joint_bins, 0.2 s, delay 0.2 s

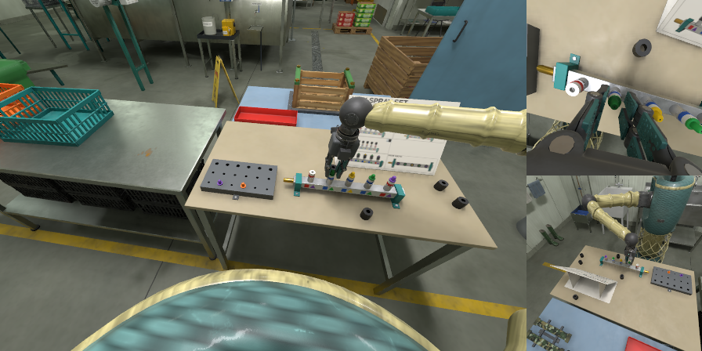R joints 106 48 71 115 97 79 -115, 665 -168 91, 0 1 -100, 0 -100 -1, 28. Torso joints 642. Base. Camera 128 11 619, 66 10 -74, 15 -99 0

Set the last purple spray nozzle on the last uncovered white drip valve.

130 120 130 127 132 129 135 64 128 128 128 128
